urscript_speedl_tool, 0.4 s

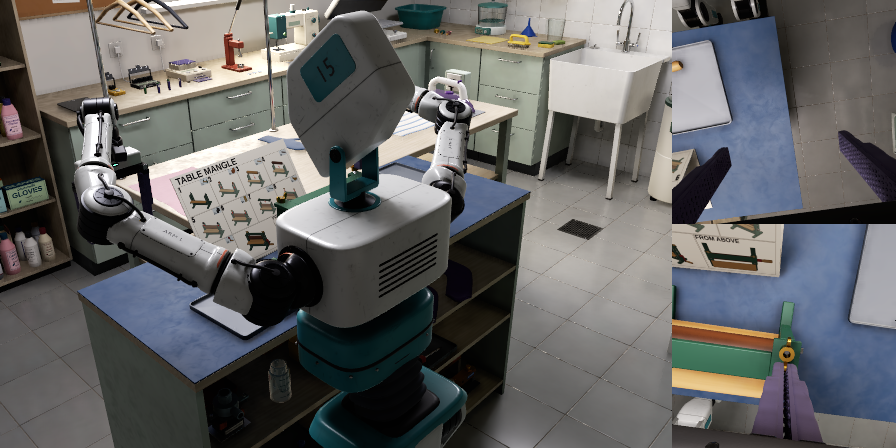R 55 678 1775, 0 100 0, 71 0 71, 3. L -488 633 1301, 0 100 0, -70 0 -71, 128. Base. Camera 922, -1 44 90, 100 2 0

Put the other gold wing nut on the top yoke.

speedl(in_tool([0.002, 0.000, 0.008, 0.00, 0.00, 0.00]), a=5) # right
rq_move(170) # right
speedl(in_tool([0.000, 0.000, 0.000, 0.00, 0.00, 0.00]), a=5) # left
rq_move(0) # left
set_base([0.000, 0.000, 0.000])
